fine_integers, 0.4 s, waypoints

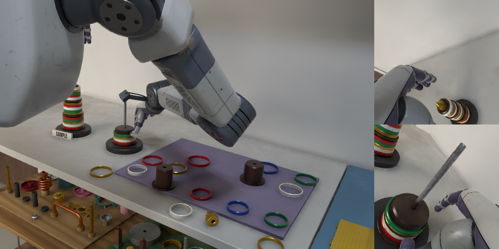R 649 -93 60, 15 16 -98, 88 43 21, 90, tips 52 7 105, 21 94 125, 5 132 118, -15 127 113, -33 115 94. L 641 110 338, 0 0 -100, -100 0 0, 96, tips 15 12 123, 21 -106 124, 4 -106 125, -13 -107 122, -28 -104 102. Base. Camera -427 -375 468, 94 11 -32, 14 -99 7
64857,-9262,6032,16186,26138,3320,9009,5150,749,10507,2135,9363,12539,453,13153,11843,-1532,12737,11266,-3299,11504,9446,64069,11000,33761,22220,-22191,6,9600,1503,1196,12309,2111,-10563,12424,402,-10617,12530,-1256,-10691,12153,-2815,-10435,10223,0,0,0

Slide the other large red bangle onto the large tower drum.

61040,-24114,5264,15173,26603,3520,9026,5144,745,10507,2131,9356,12542,454,13151,11846,-1538,12751,11258,-3301,11500,9450,64041,10950,33753,22225,-22196,-3,9600,1501,1196,12309,2112,-10564,12424,402,-10617,12530,-1257,-10692,12153,-2816,-10435,10223,3,6,-2
